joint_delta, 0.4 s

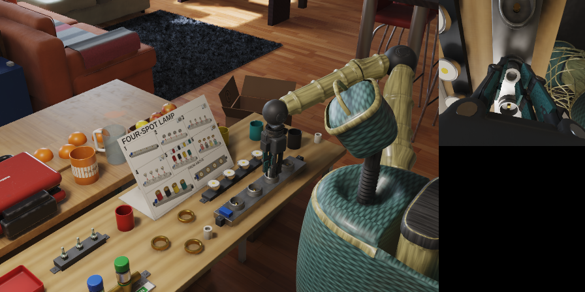R joints 146 57 44 136 -67 -75 167, 498 -241 75, 0 0 -100, -97 23 0, 24. Torso joints 493. Base. Camera -328 1010 1120, 55 -64 -54, -76 -65 -1

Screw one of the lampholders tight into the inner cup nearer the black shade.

R500500499500499501500512 B500500500
